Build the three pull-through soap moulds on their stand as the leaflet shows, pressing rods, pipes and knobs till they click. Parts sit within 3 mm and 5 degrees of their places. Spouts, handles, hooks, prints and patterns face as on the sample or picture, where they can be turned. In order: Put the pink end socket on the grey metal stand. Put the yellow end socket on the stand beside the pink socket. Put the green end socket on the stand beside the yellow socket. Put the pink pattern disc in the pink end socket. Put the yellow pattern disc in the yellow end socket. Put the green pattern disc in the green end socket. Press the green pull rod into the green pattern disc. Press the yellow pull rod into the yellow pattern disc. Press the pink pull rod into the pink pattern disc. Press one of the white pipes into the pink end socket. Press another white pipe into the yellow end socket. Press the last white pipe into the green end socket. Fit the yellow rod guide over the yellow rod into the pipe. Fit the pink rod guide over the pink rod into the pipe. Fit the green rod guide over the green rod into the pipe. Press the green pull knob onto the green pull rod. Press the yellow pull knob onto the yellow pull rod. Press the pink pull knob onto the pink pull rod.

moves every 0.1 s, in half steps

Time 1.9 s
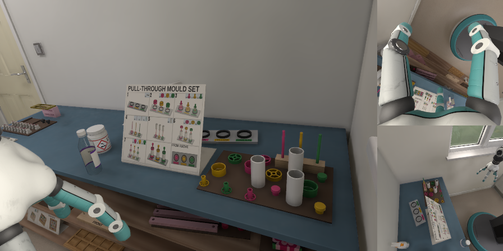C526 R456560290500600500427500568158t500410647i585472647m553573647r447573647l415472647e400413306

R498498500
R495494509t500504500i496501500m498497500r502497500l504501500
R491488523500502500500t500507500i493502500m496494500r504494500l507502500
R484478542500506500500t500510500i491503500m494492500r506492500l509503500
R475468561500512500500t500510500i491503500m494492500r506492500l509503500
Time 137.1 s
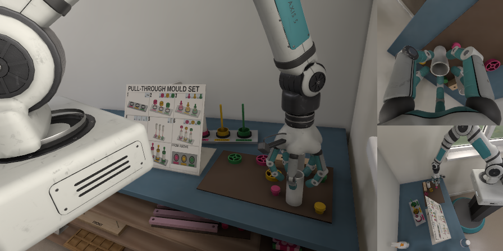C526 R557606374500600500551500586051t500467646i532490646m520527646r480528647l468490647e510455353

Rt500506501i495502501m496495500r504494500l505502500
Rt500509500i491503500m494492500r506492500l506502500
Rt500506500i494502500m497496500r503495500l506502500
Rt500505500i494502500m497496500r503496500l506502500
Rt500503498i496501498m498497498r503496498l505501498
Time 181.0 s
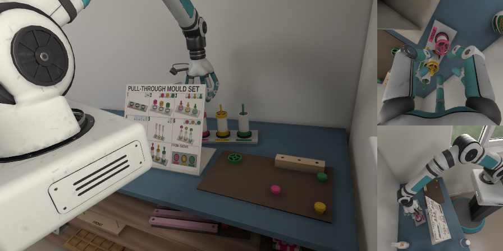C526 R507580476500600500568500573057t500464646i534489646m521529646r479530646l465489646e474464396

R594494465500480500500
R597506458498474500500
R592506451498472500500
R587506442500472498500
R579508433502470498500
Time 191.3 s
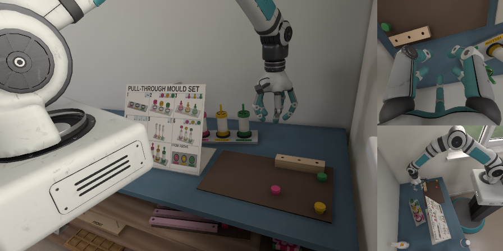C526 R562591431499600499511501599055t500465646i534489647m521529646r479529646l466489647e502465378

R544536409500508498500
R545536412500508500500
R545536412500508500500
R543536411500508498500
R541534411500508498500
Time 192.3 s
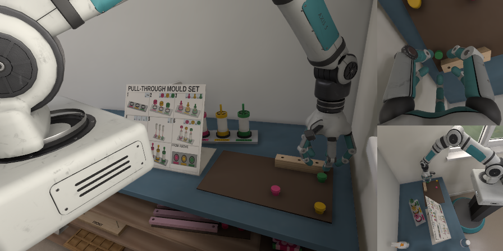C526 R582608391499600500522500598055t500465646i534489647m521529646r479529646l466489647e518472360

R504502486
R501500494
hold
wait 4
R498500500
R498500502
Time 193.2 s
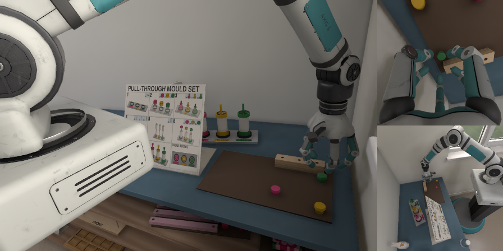C526 R583609390500600500522500598055t500465646i534489647m521529646r479529646l466489647e519472360

hold
hold
R498498498
R498500498t500501500i498501500m500499500r501500500l502501500
R498512498t500504500i495502500m498496500r503497500l505502500
R498528500i495502500
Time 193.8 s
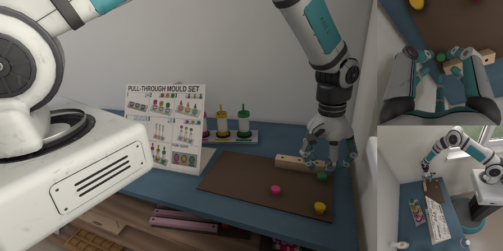C526 R583611390500600500522500598050t500467646i531490647m520527646r480527646l469490647e519473360

R498536500t500504501i495502500m497497501r502497501l505502500
R500536500t500504501i495501500m497497501r502497501l505502500
R498532498t500504500m497496500r503496500
R498526498t500503498i495501498m497496498r503496498l504501498
R500518500t500507497i491503496m495492496r505492496l509503496
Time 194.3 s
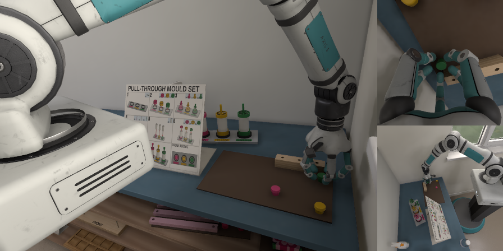C526 R583620390500600500522500598037t500473646i524492646m516521646r484522646l476492646e521480361

R498510500t500501500i500501500m500499500r501499500l500499500
R498504498i503499501l497499501
Rm502505503
R500500500i502499501m501505502r499501501
Rm501505502l499500501
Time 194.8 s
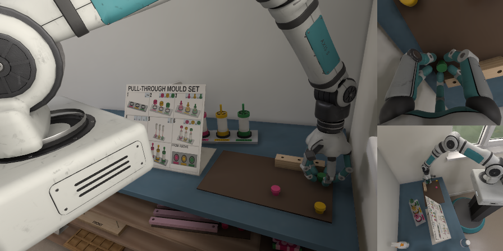C526 R583621390500600500522500598036t500474646i525492646m516520647r485521646l475492646e522481361

hold
R498498500m501504501
hold
Rm499502500l501500500
Rt500503500i496501500m497496500r502497500l504501500
Rt500507500i493502500m495492499r504494500l507502500
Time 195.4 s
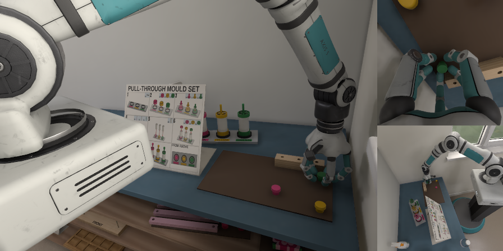C526 R583621390500600500522500598034t500475646i524492647m515521647r485520647l476492647e522481361

Rt500510500i490503500m496494499r506492500l505502500
Rt500504500i495502500m496495499r504495500l506502500
Rt500504500i495502499m499500499r500501499l506502499
Rt500501499i496501498m497496498r503497497l504501498
Rt500505497i491503495m493492495r507492495l508503495
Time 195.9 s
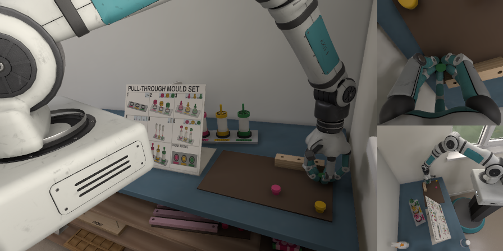C526 R583621390500600500522500598022t500483646i517494647m512516646r488515646l483495646e522481361

Rt500509494i485505491m489487491r511486491l513504491
Rt500510494i484506489m489486490r512486490l515505490
Ri484506490l514505491
R498486500l513505492
R498470500
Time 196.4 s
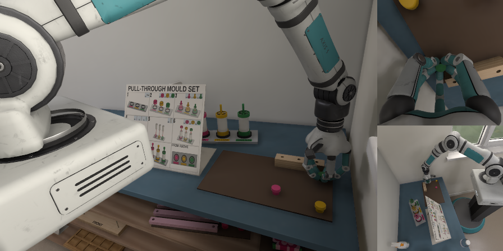C526 R583619390500600500522500598019t500485645i515494645m512514646r488514646l485495645e522481361

R492452515
R480442538
R469440558
R461446573
R456448580
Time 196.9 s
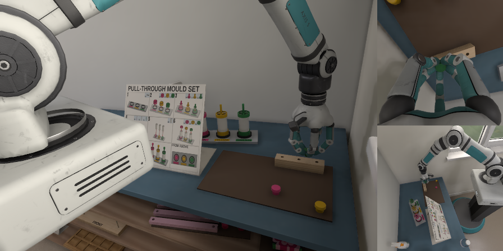C526 R575605404500600500522500598019t500485645i515494645m512514646r488514646l485495645e515471366

R456450582500498500500
R456450582
R458448583
R458448581
R456450580
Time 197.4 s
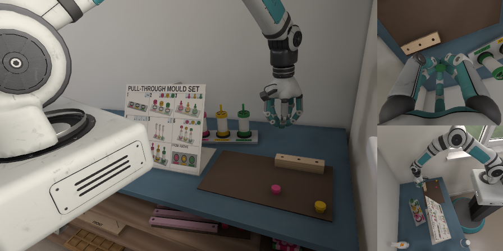C526 R564591427500600500521500598019t500485645i515494645m512514646r488514646l485495645e504465374

R456450580500498500500
R458448581
R458450581502498500500
R456450580t500508496i485506491m489486490r512486490l512505493
R456450580
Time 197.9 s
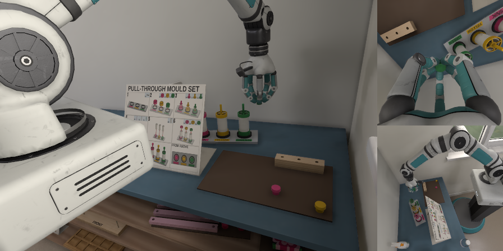C526 R552578450501600500520500598019t500484645i515494645m512514646r488514646l485495645e495463382

R458452581
R461474575500498502500
R464504568
R475526549
R486532524
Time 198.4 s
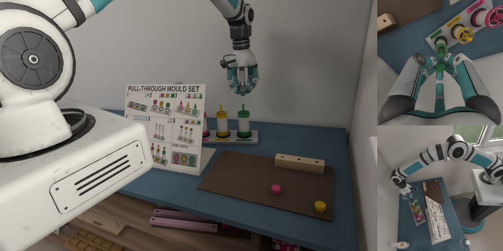C526 R543577468500600499519501598019t500484645i515494646m512514646r489514646l484495645e491470391

R495526505
R498516500
R500506498
hold
R501498496
hold
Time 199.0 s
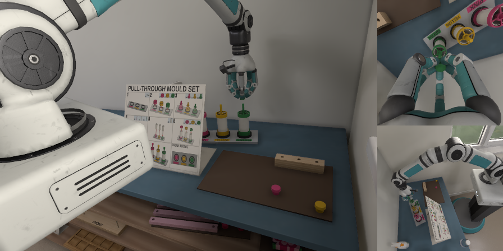C526 R542581468500600500519500598019t500484645i515494646m512514646r489514646l484495645e491473392

hold
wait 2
R501498496i486507491m488487490r512486489l512504493
hold
hold
R501500496
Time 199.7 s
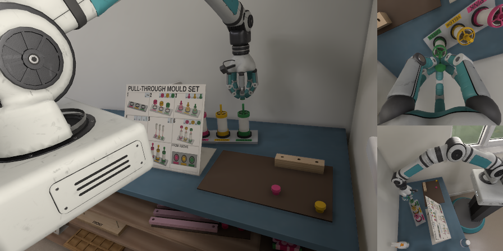C526 R542581468500600500519500598018t500484645i516494646m511514646r488514646l485494645e491473392

R501514494
R499526494
R499526496
R501516496
R501506496
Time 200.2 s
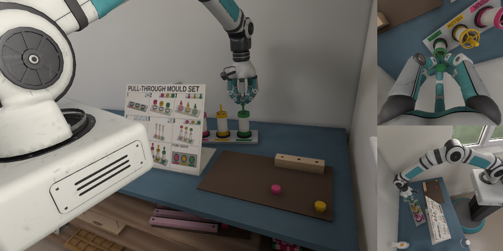C526 R543586467500600500519500598018t500484645i516494646m511514646r488514646l485494645e492475393

hold
R498498498
hold
R500500498
R501510496
R499520496i486506491m489486490r513486489l511505494
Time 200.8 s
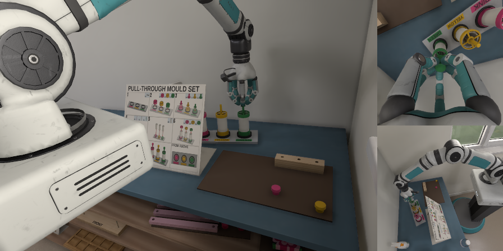C526 R543588467500600500519500598018t500484645i516494645m511514645r488513645l485494645e492476393

R499524496
R497532493500500500500
R497534492t500509495i485506491m489487491r511487491l514505492
R495536491
hold
R495532491
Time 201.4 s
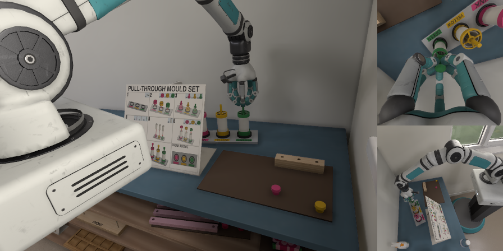C526 R543588468501600501519498598018t500484645i515494645m511514645r488513645l485494645e492477393

R497516493
R499500496
R501496496
R499498496
hold
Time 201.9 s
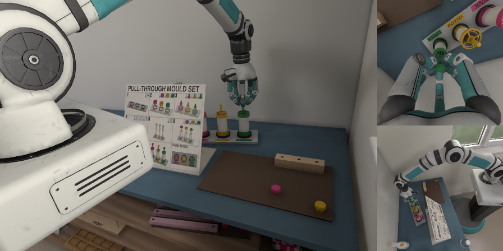C526 R543588468500600500519500598018t500484645i516494645m511514645r488513645l485494645e492476393

hold
Rt500507497i488505494m492490494r509490494l511504494
Rt500502499i496502498m497497498r503497498l504502498
R501498496t500499500i500500499m500501500r500500499l499500500
Ri500500499r500501500
Ri501500500m500500499
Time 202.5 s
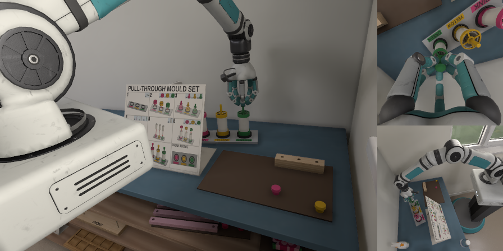C526 R543588467500600500519500598022t500482645i518493646m513516646r487515646l483493645e492476393

Rt500499500i501500500m500500499r500501500l499500500
Rt500497500i503499500m502502500r498502500l497499500
R500494498t500492500i506498500m504506500r496506500l493498500
R500478498t500493501i506498501m504506501
R501460494t500495501i505499501m502504501r498504501l495499501
R503448476r500502501l497500501
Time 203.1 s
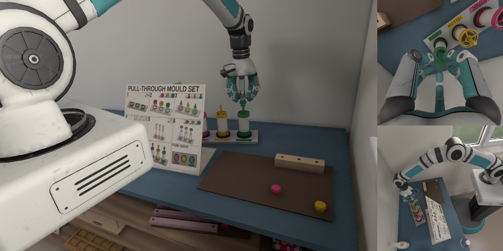C526 R543582467500600500519500598036t500474646i524492646m516521646r484521646l476492646e491473392

R511446455500502500500
R518470430500504500500i501500500
R523504410500506500500t500499500
R522526402500508500500
R522532402500508500500
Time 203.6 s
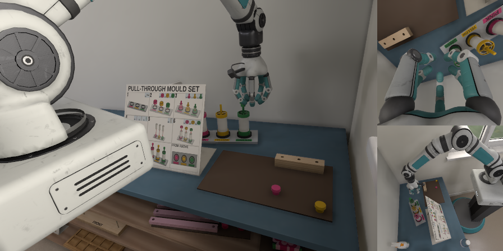C526 R548581445500600500524499597037t500473646i525492646m516522646r484521647l475492646e493460382

R524532402500508500500
R525532401500510500500
R523532400498510500500
R523534400498510500500
R525534401500510500500
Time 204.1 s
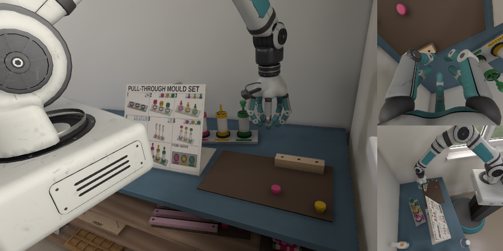C526 R554590419500600500533500595037t500473646i525492646m516522646r484521647l475492646e498456372

R525534401500510500500
R522532402500510500500
R522532402500510500500
R522534402498510500500
R522534402498510500500
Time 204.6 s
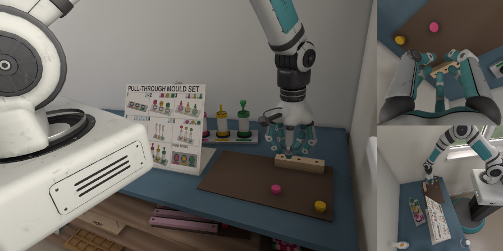C526 R561600392500600500541500591037t500473646i525492646m516522646r484521647l475492646e506456362

R522534402500510500500
R522532402500508500500
R522530406498506500500
R520528416498506498500
R515522438
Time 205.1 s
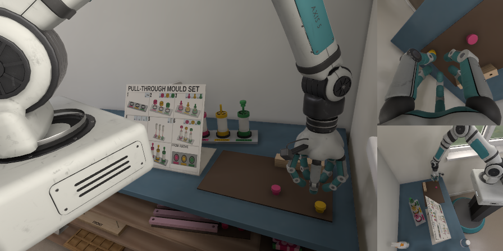C526 R567609368500600500548500588037t500473646i525492646m516522646r484521647l475492646e514460350

R508512459500502500500
R503506476
R502504486
hold
hold
hold
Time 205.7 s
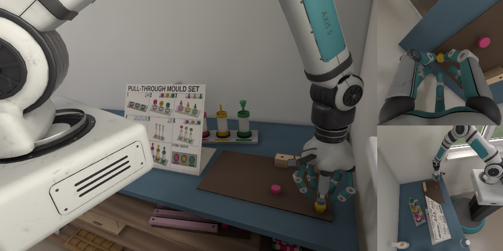C526 R568611363500600500548500588037t500473646i525492646m516522646r484521647l475492646e517461347

hold
hold
R498498500
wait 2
R498520500
R498540500
R498542500
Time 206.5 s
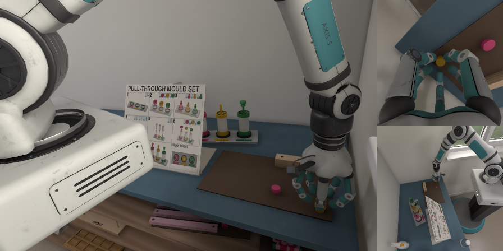C526 R568616363500600500548500588037t500473646i525492646m516522646r484521647l475492646e519465348

R500534500
R498522500
R498512500
R498504500
hold
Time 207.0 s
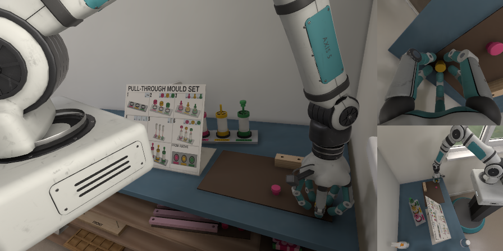C526 R568621363500600500548500588037t500473646i525492646m516522646r484521647l475492646e521469349

hold
Rt500501500i499501500m499499500r502498500l501500500
Rt500505500i496502500m497496500r504496500l504501500
Rt500508500i493503500m495494500l507502500
Rt500509500m494492500r503495499l509503500
Rt500504500i495501500m497496500r503495500l504502500
Rt500504500i495501500m497496500r503496500l504502500
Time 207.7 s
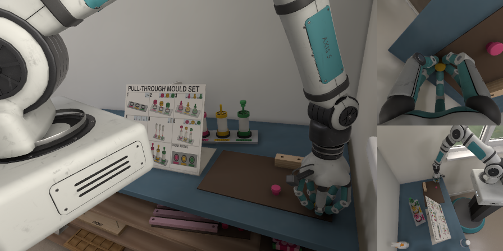C526 R568621363500600500548500588022t500482647i518494646m511515647r488516647l482494647e521469349

Rt500502499i496501498m497496497r503496498l504502498
Rt500507496i490503494m492491493r506491493l511504493
R498496498t500512493i485505490m489486489r510486489l517506489
R500480500
R497462506
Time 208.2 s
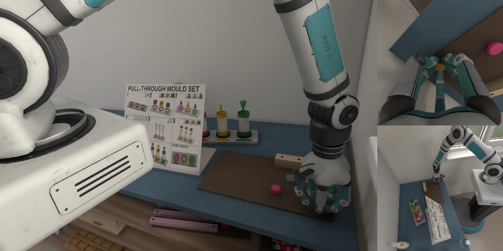C526 R568619363500600500548500588018t500484646i516495645m511513646r489514646l484494646e520468348

R486450528t500508495i489504494m491490493r508490493l513504493
R476444553t500507496i492503495m493492494r506492494l511503494
R467448576
R461454587
R458458593m492492494
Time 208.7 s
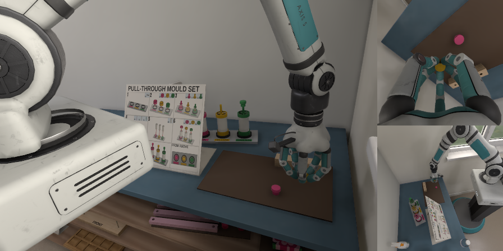C526 R561606379500600500548500588019t500483646i516495645m511514646r489515645l484494646e511458356

R460458593
R460458593t500508496i490503495m491490494r507490494l512504493
R460460591
R460460591t500509495i489503494m491489492r508489493l513505492
R458460591m490489492l514505492
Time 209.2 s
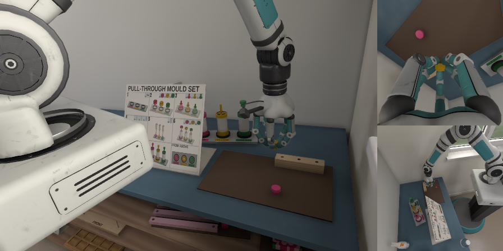C526 R550595405500600500548500588019t500483646i516495645m511514646r489514645l484494646e500453366

R460458591
R460458591t500510494i488504493m490488491r509488492l515505491
R460458591
R460458591
R460460591
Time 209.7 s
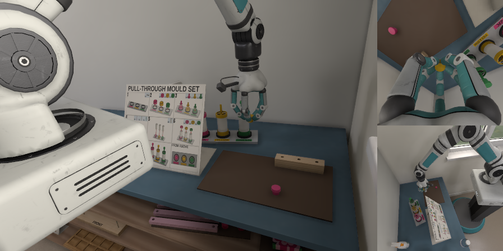C526 R540584431500600500548500588018t500484645i516495645m511513646r489514645l484494646e490451375

R460460591t500507497i492503496m492492494r506492495l511503494
R460462591
R460466593
R460468593t500507496
R460474591
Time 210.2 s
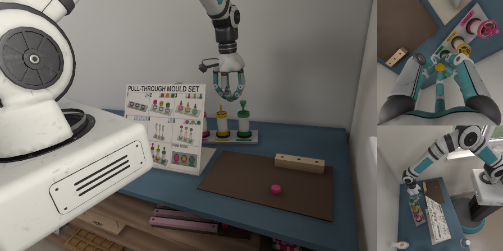C526 R529575457500600500548500588019t500483646i516495645m511514646r489514645l484494646e483456385

R464492584
R469512572t500508496i491503495m491491494r507491494l511504494
R479526545i490503494m491491493r507490493l512504493
R491530519
R497524504t500509495i489503494m490490492r508489493l513505492
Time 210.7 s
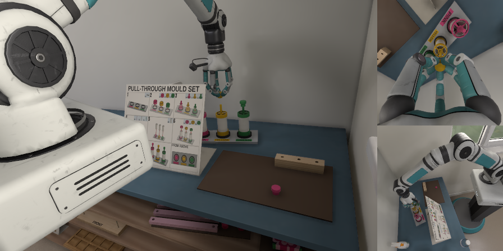C526 R522578473500600500548500588018t500483646i516495645m510514646r489514645l484494646e481465394

R500514500
R500504498m491490493r508490493
hold
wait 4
R501498496
hold
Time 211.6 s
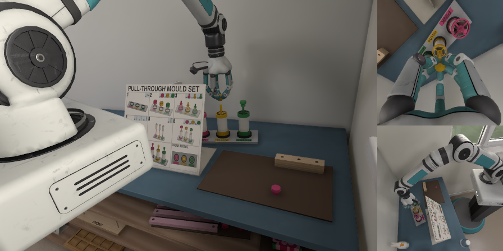C526 R522581473500600500548500588018t500483645i516495645m511514646r489514645l484494646e481467394

hold
hold
R501512496i490504495m490490493r508489493l514504492
R499526496
R499526496
R498516498
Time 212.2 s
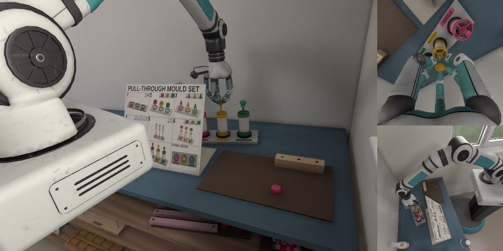C526 R522585473500600500548500588018t500483645i516495645m510514646r489514645l484494646e482469395

R500506498
hold
hold
R498508498
R499520496
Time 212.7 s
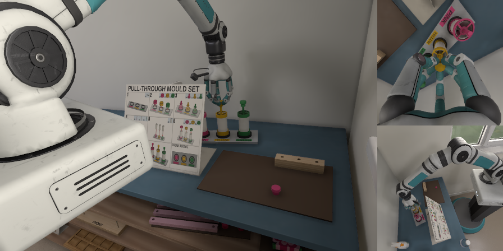C526 R521587473500600500548500588018t500483645i516495645m510514646r489514645l484494646e482470396

R499524496
R497532492t500510494i488503493m489488491r509488491l515505491
R497534492i486504491m490486490r510487491l515506491
R497534492t500510495
R497534492
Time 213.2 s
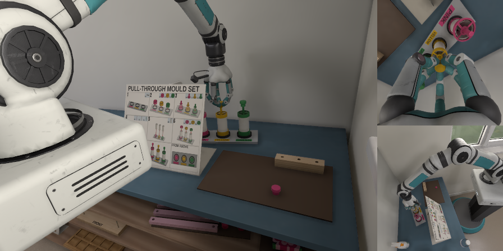C526 R522588473501600501548498588018t500484644i515495644m511514645r489514645l484494645e482471396

R497530492
R497514493
R499498496
R501496496
hold
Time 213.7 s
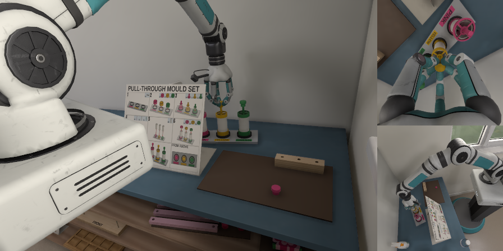C526 R522588473500600500548500588018t500484645i515495644m511513645r489514645l484494645e482470396

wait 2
Rt500508496i489504495m492490494r507490494l512504494
Rt500503499i496501498m497497498r503497498l504501498
R498498498t500499500i500500499m500500499r500501500l499500500
Ri501500500m500501500
Rr500500499
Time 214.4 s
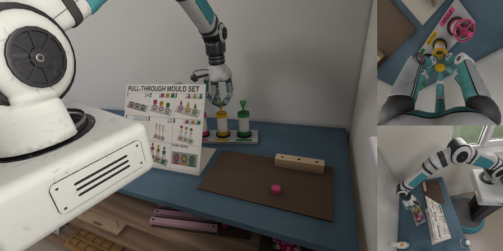C526 R521587473500600500548500588022t500482646i517494645m512515646r488516646l482494646e482470396

R501498496t500499500i501500500m500501500r499500500l499500500
Rt500497500i503499500m502502500r498502500l497499500
R500494498t500492500i506498500m504505500r496505500l494498500
R500478498i506498501m504505501r496506501l494498501
R503460494t500495501m502504501r498504501
R513446478i503499501
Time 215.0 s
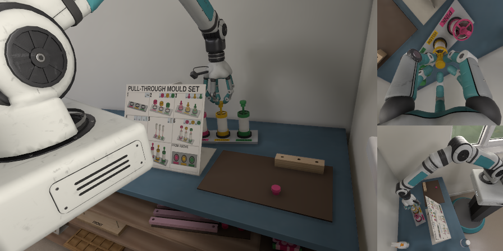C526 R522583473500600500548500588035t500474646i523492646m515520646r484521646l476492646e482467395

R524444457
R538466433l499500500
R547492414
R550506406
R546512404
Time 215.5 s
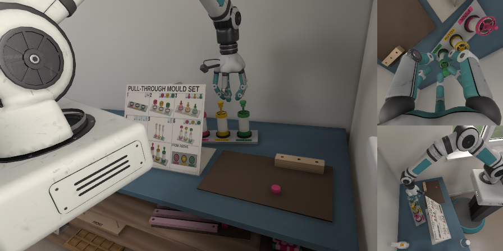C526 R532577455500600500548500588037t500474646i525492646m515521647r484522646l475492646e485456384

R540526405
R536538406
R532544406
R528546405
R526546405
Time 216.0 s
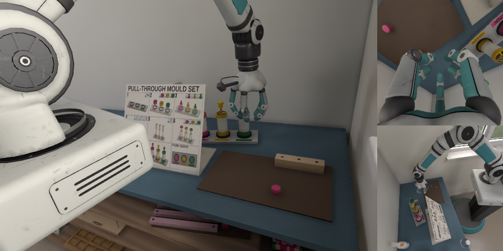C526 R542587429500600500548500588037t500474646i525492646m515521647r484522646l475492646e492453375

R522544404
R518544404
R516544405
R512544405
R508544404
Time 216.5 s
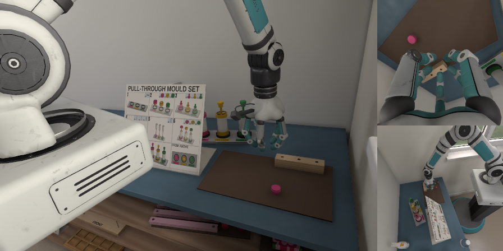C526 R547600403500600500548500588036t500474646i525492646m515521647r484522646l475492646e500454367

R506544406
R502538415
R501528437
R500518458
R498510473
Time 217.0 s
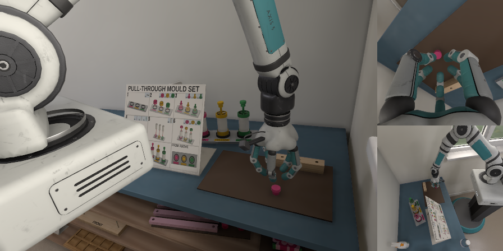C526 R548609384500600500548500588036t500474646i525492646m515521647r484522646l475492646e507456360

R498506486
R499502494
hold
hold
hold
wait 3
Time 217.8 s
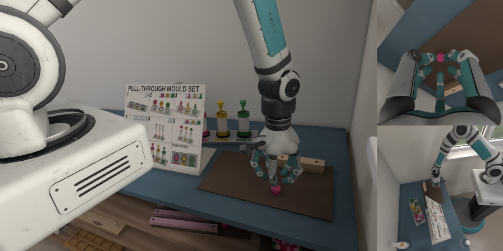C526 R547610382500600500548500588036t500474646i525492646m515521647r484522646l475492646e508457360

R498520500
R498540500
R500544500
R500534500
R498522498
